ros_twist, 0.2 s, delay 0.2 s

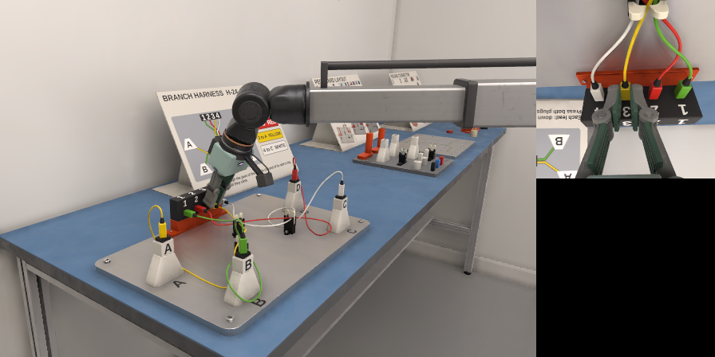R 975 467 72, 44 0 -90, 0 100 0, 10. Base. Camera 391 1114 383, 54 -79 -29, -82 -57 2

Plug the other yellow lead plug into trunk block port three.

twist: {linear: {x: -0.003, y: -0.001, z: 0.015}, angular: {x: 0.00, y: 0.00, z: 0.00}}
gripper: {position: 0.025}
cmd_vel: {linear: {x: 0.000, y: 0.000}, angular: {z: 0.00}}
